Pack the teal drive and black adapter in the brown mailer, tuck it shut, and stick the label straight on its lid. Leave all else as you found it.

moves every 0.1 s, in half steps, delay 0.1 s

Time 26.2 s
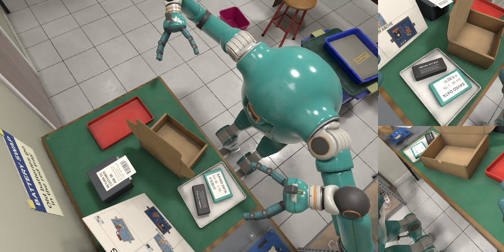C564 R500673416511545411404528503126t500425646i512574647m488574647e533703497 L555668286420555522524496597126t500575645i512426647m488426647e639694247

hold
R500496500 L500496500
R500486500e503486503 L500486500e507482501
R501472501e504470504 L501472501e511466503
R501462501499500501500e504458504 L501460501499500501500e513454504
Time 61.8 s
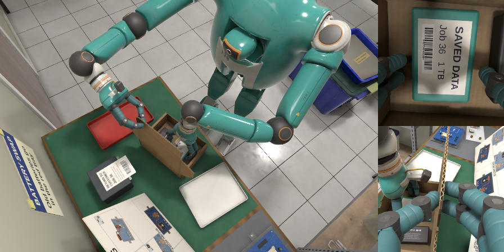C564 R471662336568548444446481418000t500492645i512509647m488505646e460659434 L505716336487598485422499563079t500550646i512456647m488451647e585672335

R508502514476494521500 L506452514497518511500i500512500m500511500e518488482
R508504514474494523500i500483492m500490495 L507452516496522513500t500492500i500512500m500512500e524488479
R511504514473494524500 L507452513496524513500t500489500i500512500m500512500
R510504516473494524500 L510454510497524514500t500488500i500513500m500512500
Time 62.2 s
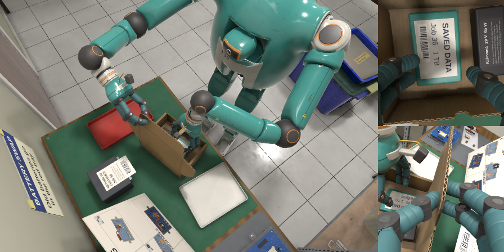C564 R473662339562547438454458422000t500492645i512510647m488505645e459664440 L506705339476596485433495574050t500536646i512471647m488465647e589670331

R510504516474492523500t500518490i500481491m500491496 L514456500496526516500t500488500i500506500m500513500
R510504513474494523500 L518462493496526516500i500506500m500511500
R510504513473496524500 L523466483496526516500t500494499i500505499m500504499
R508506511473496524500 L527470473496526516500t500496500i500502500m500504500
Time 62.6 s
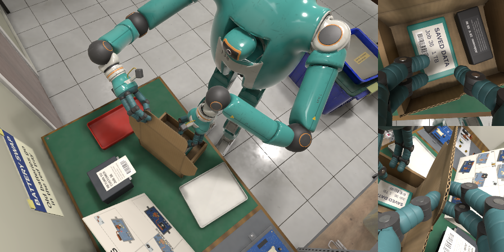C564 R475663342557545431466437431000t500492645i512511647m488504645e459670447 L509696338463592488449490585026t500523646i512480647m488479647e596669327

R508508511473496524500 L530472465497526514500t500494498i500504498m500505498
R507508510473498524500m500493497e506522534 L531474461497524514500t500489496i500508497m500510497
R507508510473498524500 L531476461496524516500t500500501i500499500m500501500
R508508511472498525500 L533476459496526516500
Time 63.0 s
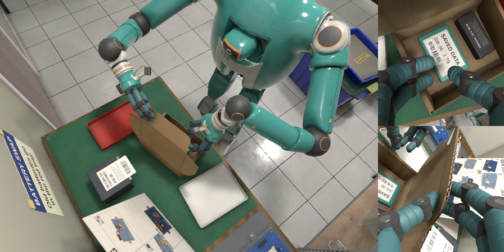C564 R477664344551540424479420444000t500492645i512512647m488504645e461675454 L516690331451587493467488594011t500514643i512486645m488486645e610668323

R508508511472498525500i500478490 L533478459496526516500t500505502m500496502e567486490
R508508509473498524500 L533476459496526516500i500498501
R507506507474498523500 L531476461496526516500
R507506510476498521500 L530476459496526516500
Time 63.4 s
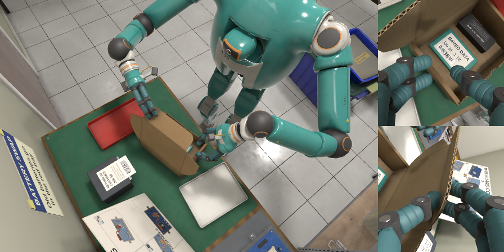C564 R479666346546532417494408461000t500492645i512512647m488504645e463681460 L522685323441580501487489598019t500519646i512482646m488483647e624665321

R506504509482500518500 L530476459496526516500
R504502504487500513500t500514493i500484493m500496498 L527478459496524516500
R499498499497500503500t500505498i500494498m500499499 L520480455496524516500
R494498494510500493500t500499500i500501500m500501500 L513484453496526516500
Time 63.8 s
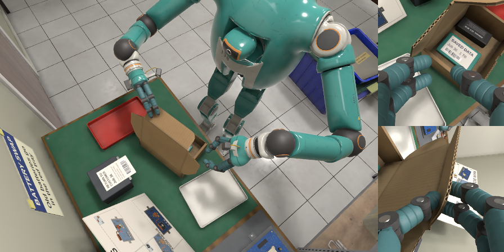C564 R480667347543527414504404472000t500492645i512512647m488503645e466685464 L528679314433573511507491599020t500519645i512482647m488483647e634664322

R493494490517500486500t500498500i500502500m500502500 L503488452494526514500
R492494489523500480500t500497499i500502499m500504500 L497494452494524514500
R489494486526500477500t500497499i500502499m500505500 L492494455496522513500
R487494484528500477500t500489500i500508499m500513501 L489496458496520513500
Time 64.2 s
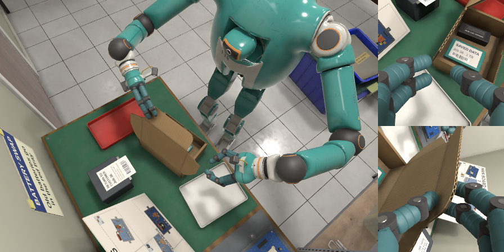C564 R478665345546532417492409460006t500488645i512516648m488506645e464682460 L529677304428566522526496597020t500519645i512482647m488483647e634664322

R487492487527502476500i500508499m500512501 L489498466496516510500
R483492491527502476500t500493500i500507499m500510501 L490500476497512506500
R470494504527504476500t500498500 L496498487499506504500
R456496515526506475500i500500499 L499500496499502501500
